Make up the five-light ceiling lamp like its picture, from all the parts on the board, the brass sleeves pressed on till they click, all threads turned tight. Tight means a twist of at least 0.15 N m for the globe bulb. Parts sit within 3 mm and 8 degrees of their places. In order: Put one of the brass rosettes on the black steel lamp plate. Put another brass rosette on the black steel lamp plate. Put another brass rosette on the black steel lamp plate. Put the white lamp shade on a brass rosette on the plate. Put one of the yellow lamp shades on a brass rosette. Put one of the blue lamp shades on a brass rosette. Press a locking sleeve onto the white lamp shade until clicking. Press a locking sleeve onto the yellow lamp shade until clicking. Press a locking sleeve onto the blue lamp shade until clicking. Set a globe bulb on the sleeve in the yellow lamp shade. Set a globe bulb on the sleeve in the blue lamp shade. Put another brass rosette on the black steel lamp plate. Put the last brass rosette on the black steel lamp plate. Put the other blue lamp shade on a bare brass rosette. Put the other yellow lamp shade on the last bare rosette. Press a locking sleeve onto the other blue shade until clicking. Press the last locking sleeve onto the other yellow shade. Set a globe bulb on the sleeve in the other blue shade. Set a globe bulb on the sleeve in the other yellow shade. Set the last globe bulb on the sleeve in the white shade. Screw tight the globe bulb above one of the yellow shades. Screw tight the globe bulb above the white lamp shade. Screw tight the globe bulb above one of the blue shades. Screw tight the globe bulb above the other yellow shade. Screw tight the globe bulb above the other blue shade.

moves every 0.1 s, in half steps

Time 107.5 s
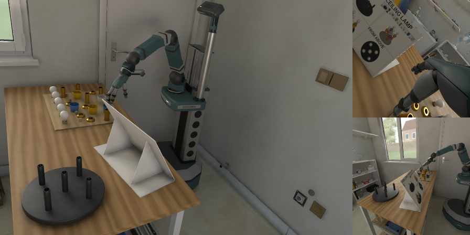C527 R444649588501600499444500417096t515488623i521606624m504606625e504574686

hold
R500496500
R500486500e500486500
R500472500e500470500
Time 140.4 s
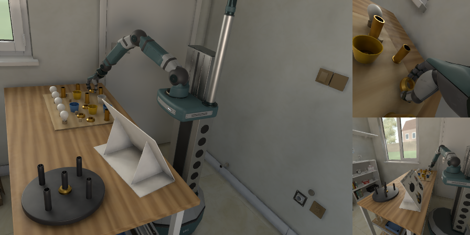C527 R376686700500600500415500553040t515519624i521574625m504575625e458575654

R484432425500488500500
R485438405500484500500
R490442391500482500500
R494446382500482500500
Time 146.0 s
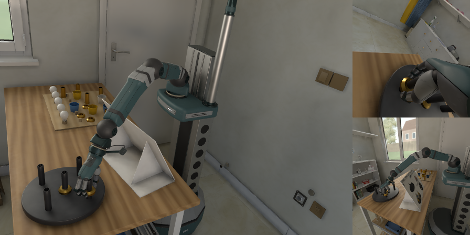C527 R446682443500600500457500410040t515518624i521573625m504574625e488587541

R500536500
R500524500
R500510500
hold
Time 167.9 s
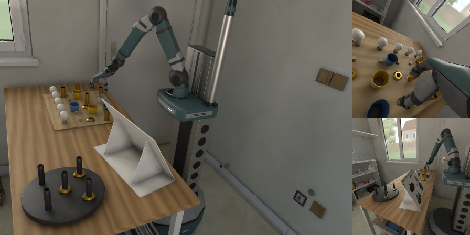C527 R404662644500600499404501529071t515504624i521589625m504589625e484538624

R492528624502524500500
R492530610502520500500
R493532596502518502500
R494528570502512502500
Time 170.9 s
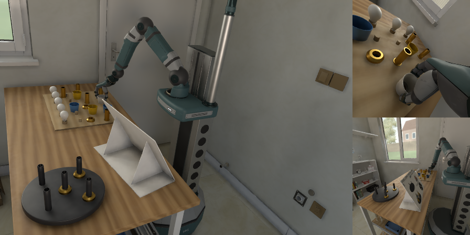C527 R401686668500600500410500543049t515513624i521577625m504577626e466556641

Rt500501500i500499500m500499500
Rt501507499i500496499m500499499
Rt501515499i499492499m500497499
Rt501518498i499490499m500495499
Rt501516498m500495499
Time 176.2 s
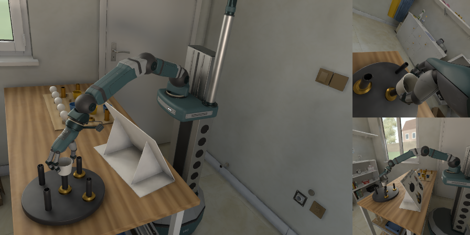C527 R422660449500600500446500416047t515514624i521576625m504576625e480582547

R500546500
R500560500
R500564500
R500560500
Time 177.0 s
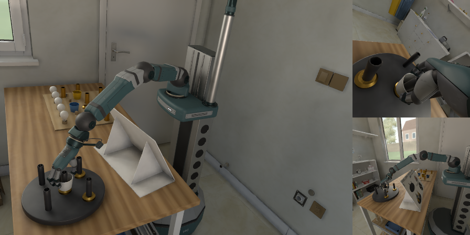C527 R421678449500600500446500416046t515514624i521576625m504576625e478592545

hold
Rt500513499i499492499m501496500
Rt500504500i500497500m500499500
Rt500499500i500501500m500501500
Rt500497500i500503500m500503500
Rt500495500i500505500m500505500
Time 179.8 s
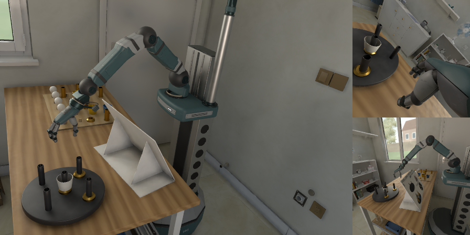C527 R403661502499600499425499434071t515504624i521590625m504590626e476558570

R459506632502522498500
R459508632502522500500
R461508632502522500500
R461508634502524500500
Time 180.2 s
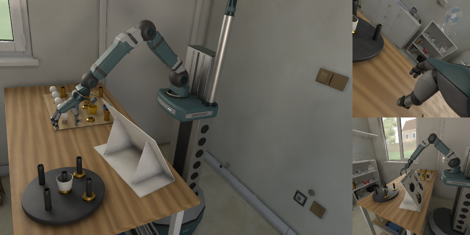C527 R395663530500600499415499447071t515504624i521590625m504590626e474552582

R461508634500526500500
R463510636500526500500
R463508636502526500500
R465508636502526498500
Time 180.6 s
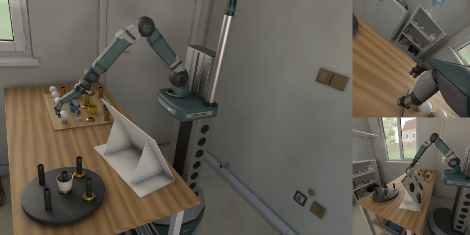C527 R387664558500600499406499465071t515504624i521590625m504590626e471549593

R465508634502526498500
R465508634502526500500
R465508636502526500500
R467508638502526500500
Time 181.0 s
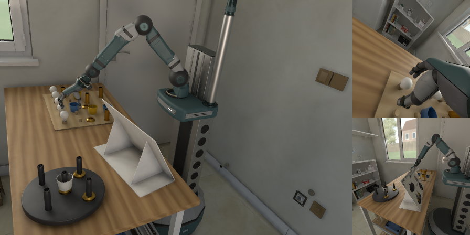C527 R380666585500600500401500484071t515504624i521590625m504590626e468550603

R467506636500526500500
R467506636500526502500
R467506638502526502500
R469506639502524500500
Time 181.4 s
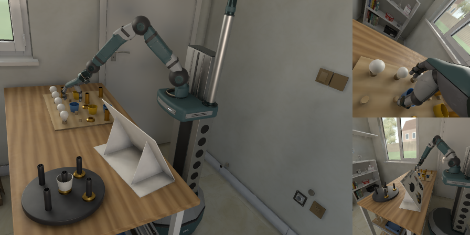C527 R373668613500600499400500503071t515504624i521590625m504590626e464552614

R469504637502524500500
R469502637500524500500
R469504637500522500500
R471504633502520500500
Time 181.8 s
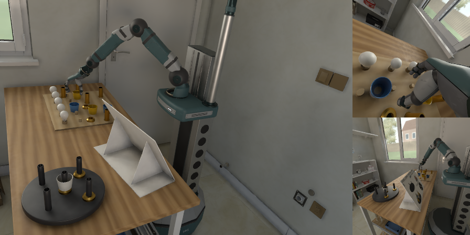C527 R366668641501600500402501520071t515504624i521590625m504590626e460557625

R471502627502520502500
R474502619500518502500
R476504607500516500500
R479506595500514500500
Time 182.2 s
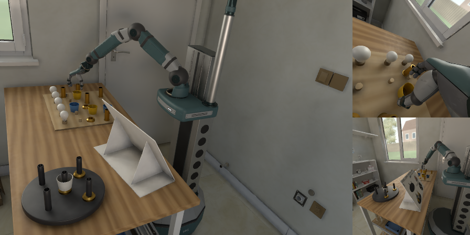C527 R360669665501600499405501533071t515504624i521590625m504590626e457564635

R486510569
R492512540502504502500
R497506518
R500502508
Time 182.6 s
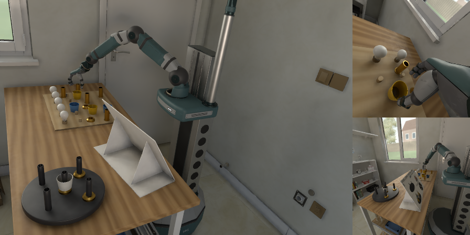C527 R358671672500600500407500536071t515504624i521590625m504590626e455569640

R500500502500500500500
R500500500
hold
hold
R502508500
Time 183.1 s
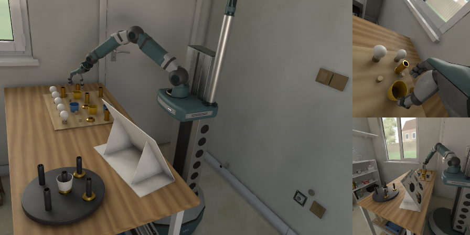C527 R358671673500600500407500536071t515504624i521590625m504590626e455569640

R502518500
R502534498
R502546498
R502550498
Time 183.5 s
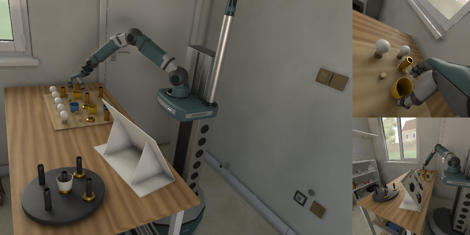C527 R359679672500600500407500536071t515504624i521590625m504590626e453573641

R502544500
R500532500
R500522500
R500510500
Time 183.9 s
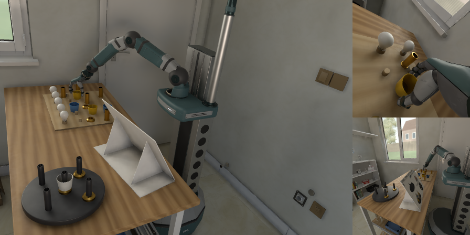C527 R359685672500600500407500536071t515504624i521590625m504590626e451577641

hold
hold
Rt500505500i500495500m500495500
hold
Rt500505500m500495500
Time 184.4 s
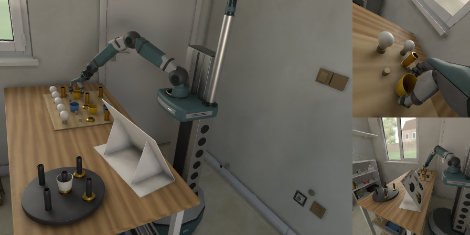C527 R359686672500600500407500536064t515507624i521586625m504586626e451577641

Rt500504500i500495500m500495500
Rt500504500i500495500m500495500
Rt500504500i500495500m500495500
Rt500504500i500495500m500495500
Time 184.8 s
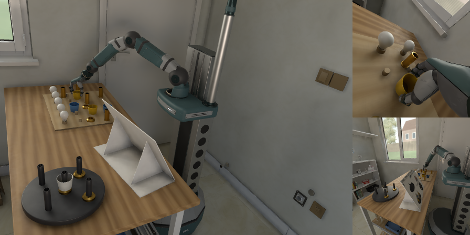C527 R359685672500600500407500536054t515512624i521580626m504581626e451577641

Rt500504500i500495500m500494500
Rt500504500i500495500m500494500
Rt500500499i500499500m500499500
Rt500507499i500497499m500499499
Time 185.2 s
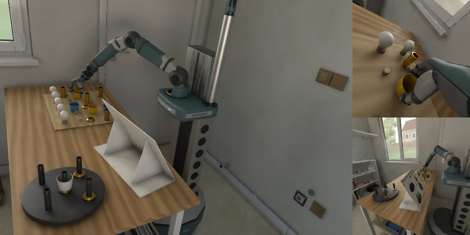C527 R359685672500600500407500536050t515512624i521577626m504576626e451577641

Rt501513499i499493499m500497499
Rt501517498i499490498m500495498
hold
R500492500t501517498i500488499m501493499
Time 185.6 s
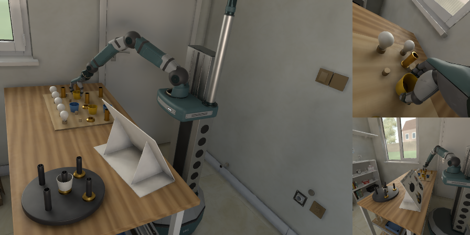C527 R359686672500600500407500536047t515514624i521577625m504576625e451577641

R500480500
R505462486500498500500
R510444462500494500500
R517440435500490500500
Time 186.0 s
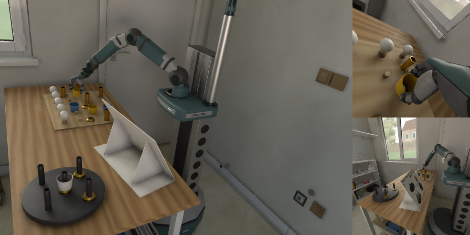C527 R360678669500600500406500534047t515514624i522576626m504576626e453571639

R527446411500488500500
R533454396500486500500
R538460384500482498500
R540466376500480498500
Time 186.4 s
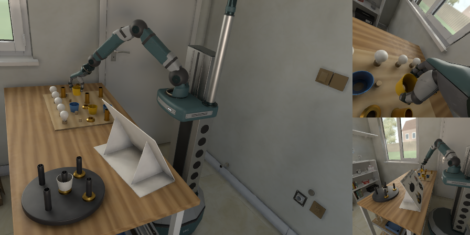C527 R367668648499600500403499523047t515514624i522576626m504576626e461557629

R543470372498480498500
R543472370498478498500
R545476370500476498500
R547480368500476500500
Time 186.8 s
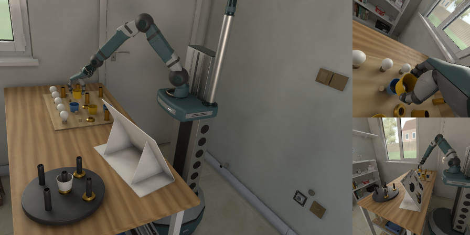C527 R376662622500600501400500507047t515514624i522576626m504576626e469548618

R547480368498476500500
R547482368498476498500
R549484366498474498500
R549486366500472500500
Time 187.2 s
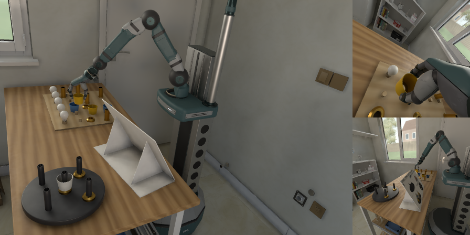C527 R387658596500600500401500489047t515514624i522576626m504576626e477542609

R549486366500472500500
R551488366498472498500
R551488366498472498500
R551490364500470500500
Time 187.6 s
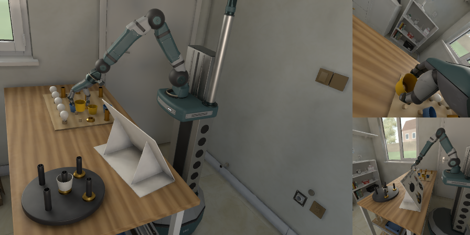C527 R398655569500600500405500469047t515514624i522576626m504576626e483540601

R551490364500470500500
R553490365498470500500
R553490365498472500500
R553492367498472498500
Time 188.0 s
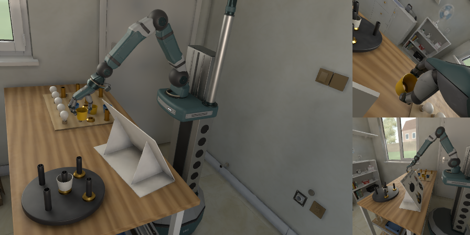C527 R408653542499600500414500449047t515514624i522576626m504576626e486540593

R553492365500472498500
R555492365498472500500
R555492367498474500500
R553494367498476500500
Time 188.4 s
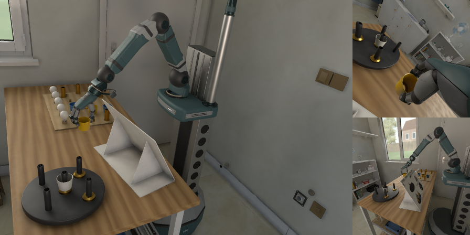C527 R419651516500600500426500433047t515514624i522576626m504576626e488542583

R553494367498476500500
R553494367500476500500
R553494367500478500500
R553496367498480500500
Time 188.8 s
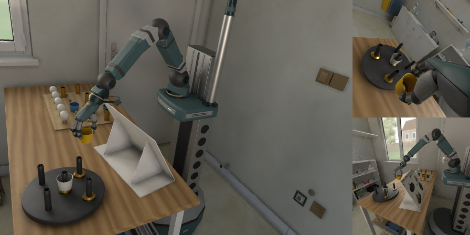C527 R430650489500600501439501421047t515514624i522576626m504576626e489548571

R551496368498480500500
R549496372498482500500
R544498380498484500500
R540500388498486500500
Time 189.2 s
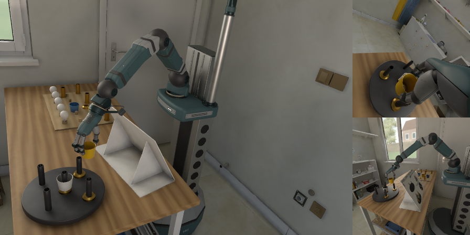C527 R439649463500600501450501413047t515514624i522576626m504576626e490558558

R535500398498488500500
R528504419498490500500
R519508445
R510508470498496500500
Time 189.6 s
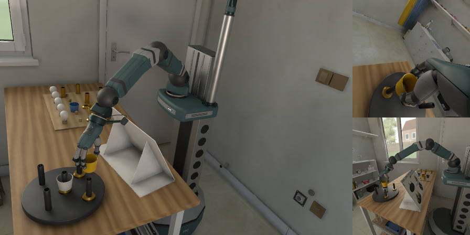C527 R445650445500600500456500410047t515514624i522576626m504576626e491569548

R505504488
hold
R500500500
hold
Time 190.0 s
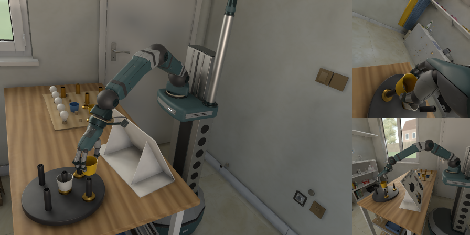C527 R446650444500600500457500410047t515514624i522576626m504576626e491571548

R500506500
R500518498
R500530498
R498536498t502517498i499489498
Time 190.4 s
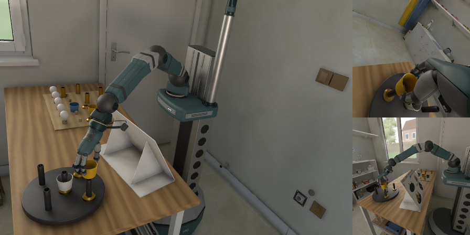C527 R446655444500600500457500410047t515514624i522576626m504576626e491572547

R500536500
R500532500
R500538500
R500554502
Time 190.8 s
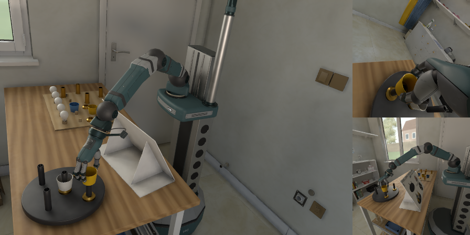C527 R446663444500600500457500410047t516514624i521576626m504575626e490576545

R500564500
R500562500
R500550500
R500536502
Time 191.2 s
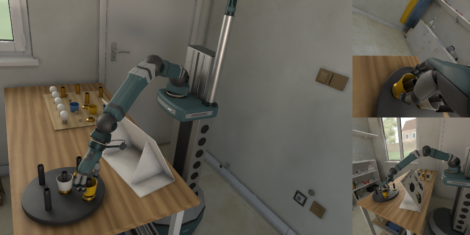C527 R446675443500600500457500410047t516514624i521576626m504575626e489582542

R500520500
R500508500
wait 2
R500500500500500500500t501509499i500495499m500497499
Rt500499500i500499500m500499500
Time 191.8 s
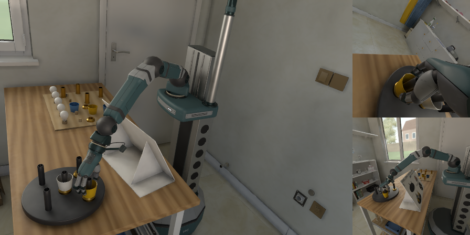C527 R446677444500600500457500410048t516513624i521577626m504576626e488584542

Rt500498500i500502500m500502500
Rt500496500i500504500m500504500
Rt500491500i500512500m500513500
Rt500490500i500512500m500513500
